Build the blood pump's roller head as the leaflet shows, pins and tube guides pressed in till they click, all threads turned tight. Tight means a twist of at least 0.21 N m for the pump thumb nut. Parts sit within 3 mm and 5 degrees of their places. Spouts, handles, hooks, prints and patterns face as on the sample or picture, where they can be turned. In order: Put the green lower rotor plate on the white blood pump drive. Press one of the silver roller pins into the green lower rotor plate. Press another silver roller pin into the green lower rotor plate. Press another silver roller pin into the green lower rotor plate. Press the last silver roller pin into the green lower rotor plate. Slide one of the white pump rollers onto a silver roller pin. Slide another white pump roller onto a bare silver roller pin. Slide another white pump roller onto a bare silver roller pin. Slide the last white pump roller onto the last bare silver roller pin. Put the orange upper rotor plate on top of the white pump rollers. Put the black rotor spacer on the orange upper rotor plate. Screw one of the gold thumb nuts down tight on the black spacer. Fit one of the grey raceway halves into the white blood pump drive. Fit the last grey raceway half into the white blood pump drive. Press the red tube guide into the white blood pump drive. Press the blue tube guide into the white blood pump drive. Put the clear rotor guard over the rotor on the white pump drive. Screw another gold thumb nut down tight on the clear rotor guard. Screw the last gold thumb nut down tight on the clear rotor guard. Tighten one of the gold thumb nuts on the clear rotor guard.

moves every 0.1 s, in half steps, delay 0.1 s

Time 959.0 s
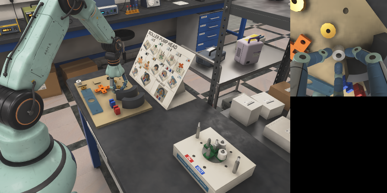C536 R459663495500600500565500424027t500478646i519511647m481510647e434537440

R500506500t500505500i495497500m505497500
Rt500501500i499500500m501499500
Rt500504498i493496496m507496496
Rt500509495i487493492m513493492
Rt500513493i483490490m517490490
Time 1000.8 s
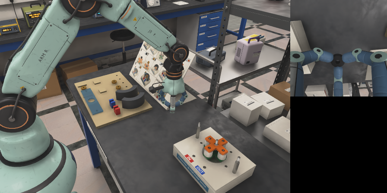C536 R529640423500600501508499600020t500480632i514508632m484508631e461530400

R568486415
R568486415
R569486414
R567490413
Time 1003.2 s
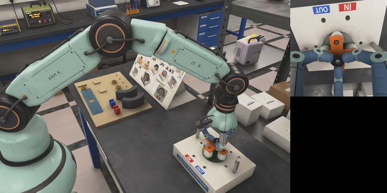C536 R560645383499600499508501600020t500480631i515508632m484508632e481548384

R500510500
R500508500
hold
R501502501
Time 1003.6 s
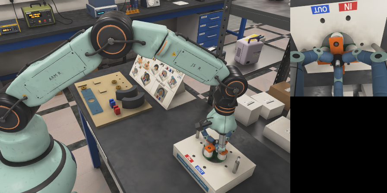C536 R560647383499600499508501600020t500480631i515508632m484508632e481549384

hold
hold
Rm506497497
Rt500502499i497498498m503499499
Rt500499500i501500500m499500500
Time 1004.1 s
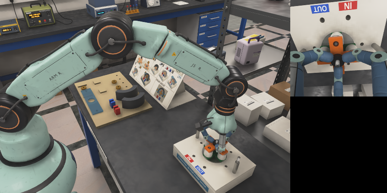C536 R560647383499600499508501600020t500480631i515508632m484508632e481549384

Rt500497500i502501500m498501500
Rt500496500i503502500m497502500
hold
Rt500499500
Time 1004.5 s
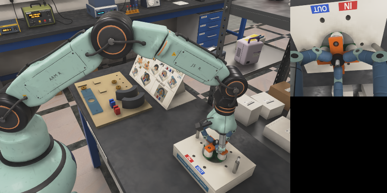C536 R560647383499600499508501600026t500477632i517509632m482510632e481549384

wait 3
R500498500
R499482499501500499500
R499462499i502501500m499501500
R500464500501500499500i502502500
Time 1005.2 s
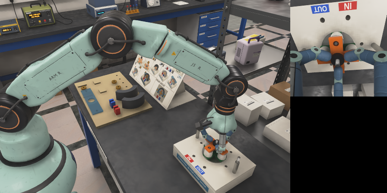C536 R560644383500600500508500600028t500476632i518510632m481510632e480547383

R500484500t500500501
hold
hold
Rt500499501i501501501m499501501
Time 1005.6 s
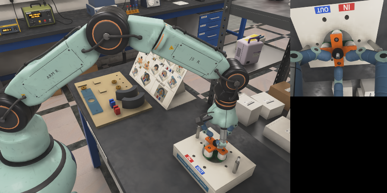C536 R560641383500600500508500600031t500476632i520512632m480511632e479546383

Rt500491508i509505508m491506508
Rt500475514i526515516m474515516
Rt500454514i540523514m459524514
Rt500454506i538522507m462522507
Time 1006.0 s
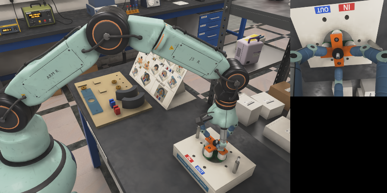C536 R560641383500600500508500600083t500451647i543525647m457525648e479546383

Rt500468500i528516499m472516499
Rt500485497
hold
hold
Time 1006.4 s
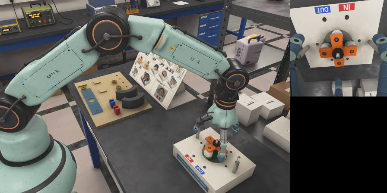C536 R560641383500600500508500600142t500419647i570541647m430541647e479546383

R489478509t500508501i493496500m507496500
R474458522t500515500i490494500m510494500
R451460541500502500500t500513500i490494500m509495500
R430478558t500508499i491495499m509495499
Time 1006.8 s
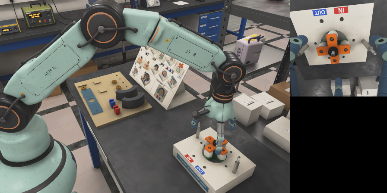C536 R554634388500600500509500600124t500432647i561535647m439535647e474539386

R420494565500504500500t500504500i491495500m509495500
R418502568500508500500t500504500i491494500m509495500
R418508568500508503500t500505500i490494500m510494500
R418512568500508503500t500506500i490494500m510495500
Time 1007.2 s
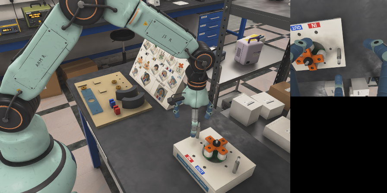C536 R536635402501600500514500599104t500437647i550529647m449529647e462528392

R419514570501508501500t500507500i490494500m510495500
R419512570501508501500t500508500i490494500m510494500
R416512570501508501500t500509500i490494500m510494500
R418512568500508500500t500509500i489494500m510494500
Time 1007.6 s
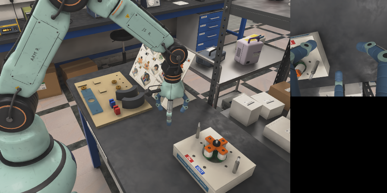C536 R518638418501600500520500598079t500447647i539522647m461523647e452522398

R419512567500508500500t500508500i489494500m511494500
R419514567501506501500t500511500i489494500m511494500
R416514570501506501500t500512500i490495500m511494500
R418512568501508501500t500512500i495497500m505497500
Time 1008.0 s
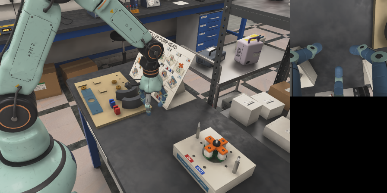C536 R499641433501600500525500597052t500459647i526515647m473516647e443519404

R419512567501508501500t500512500i496498500m504497500
R419514567500508503500t500503500i498498499m502498499
R420514568501508501500t500503499i493496498m508495498
R418512571501508501500t500505500i499500500m501499500
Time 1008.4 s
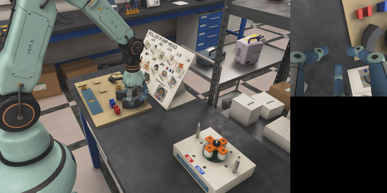C536 R482644448501600500531500595039t500468647i522512646m478513646e437518409

R416512570501506501500t500505499i496498499m504498499
R418514568501506501500t500508498i493496497m507496497
R419514567501508501500t500502500i502501500m498501500
R418514568501508501500
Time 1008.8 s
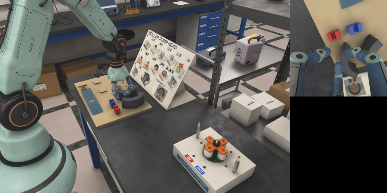C536 R463646463501600500537500593026t500475645i516510644m483509645e431519416

R420512568501508501500i506503502
R419512570501508501500m497502501
R416514570501508501500
R418514571501508501500
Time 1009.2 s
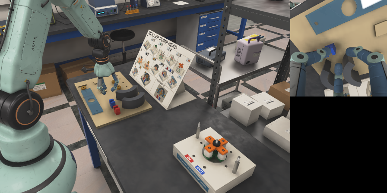C536 R445649478501600500542500591035t500474646i522513646m478513646e425522425

R416514570501508501500
R419514567501506501500
R419514567501506501500
R420516568501508501500
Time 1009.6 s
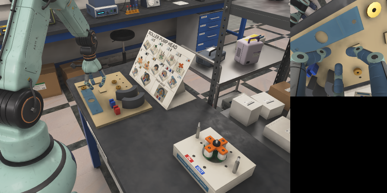C536 R427652493501600500547500588035t500474646i522513646m478513646e418527435

R420520568501508501500
R426522562500506500500
R441524549
R460524531501502501500
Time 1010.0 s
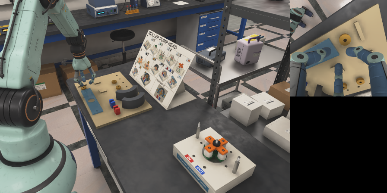C536 R411657507501600499551500586035t500474646i522513646m478513646e411534445

R481516515
hold
hold
hold
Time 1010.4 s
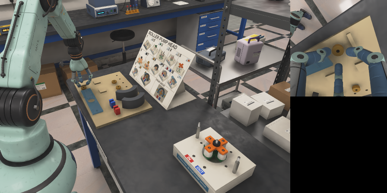C536 R409659509500600500552500585035t500474646i522513646m478513646e410536446

hold
R500516500
R500530500t500504500i496498500m504498500
R501534499
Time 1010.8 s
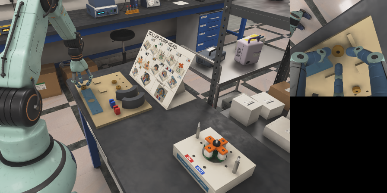C536 R409662509500600500552500586034t500475646i522512646m478513646e410538448

R500530497t500504500i496498500m504498500
R500518497t500504500i496498500m504498500
Rt500504500i496498500m504498500
Rt500501500i499499500m501499500
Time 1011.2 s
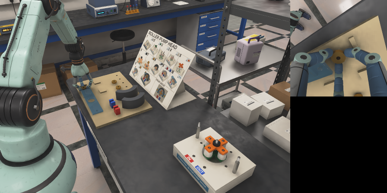C536 R409666508500600500552500586026t500479647i518511647m482511647e410540450

R500502500t500505497i493496496m507496496
Rt500510495i487492493m513492493
Rt500512494i484490491m516490491
R500496500i485491492m515491492
R504476496
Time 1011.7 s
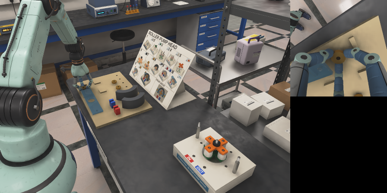C536 R409666508500600500552500586023t500480646i516510646m484510646e410540450

R514458488500498500500m514491492
R540452469500492500500
R565458448500486500500
R578468436500480500500
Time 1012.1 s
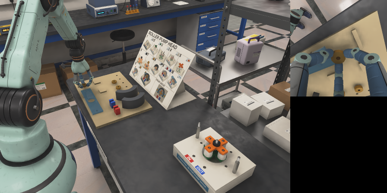C536 R415658504500600501548499588023t500480646i516510646m484510646e414532442

R582476432500472500500
R582482432499470499500
R584484430499470499500
R584486430497470500500
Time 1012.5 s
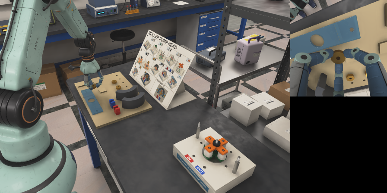C536 R433653489500600501530499595023t500480646i516510646m484510646e422525431

R584486430497470500500
R585484429499468499500
R584486430499468499500
R585486432499470499500
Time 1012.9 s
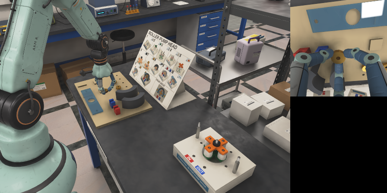C536 R451650473500600501506499600023t500480646i516510646m484510646e429521421

R584486433499470499500
R584486430499470499500
R584486430499470499500
R585486432499468499500
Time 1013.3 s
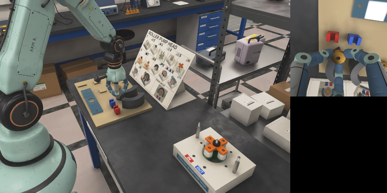C536 R470647458500600500484500599023t500480646i516510646m484510646e434519413

R584486433499470499500i486490492
R587486430499470499500
R585486429499468499500
R584486430499468499500
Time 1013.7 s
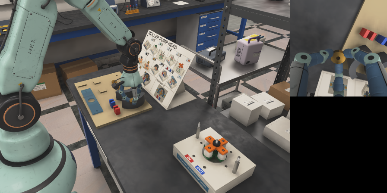C536 R488644442500600500461500592023t500480646i517509646m484510646e440519407

R585486432499470499500
R585486432499470499500t500512495m513490493
R584486433500470500500
R585486432500470500500
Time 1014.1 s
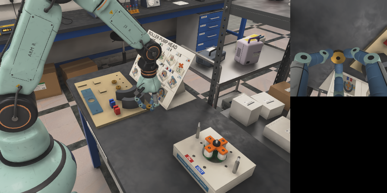C536 R506641427499600500441500581023t500480646i517509646m484510646e448521401

R585488429500470497500
R584488430500468497500
R584486430499468499500
R582486432499470499500
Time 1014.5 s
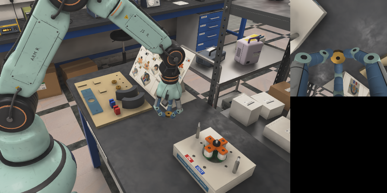C536 R525638412500600501424499565023t500480646i516509646m483509646e457525395

R585486432499470499500
R582488432499470499500
R582490432499470499500
R581492433499472499500
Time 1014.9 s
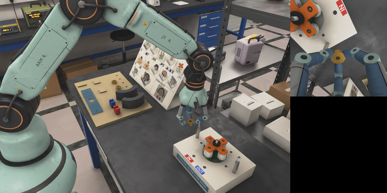C536 R543635396500600500411500545023t500480646i516509646m483509646e468534389

R577496438500474500500
R560506450501484499500
R544512464
R522508482
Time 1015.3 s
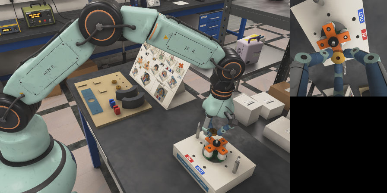C536 R558635384499600501405499531023t500480646i516509646m483509646e478544383

R507504495499500499500
R500500500
hold
hold
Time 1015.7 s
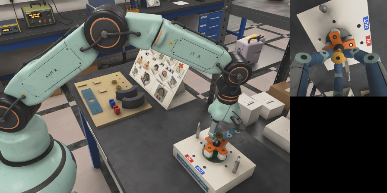C536 R560636382500600500405500531023t500480646i516509646m483509646e478544383

hold
R497502500
R497506500
R497508500
R497510500
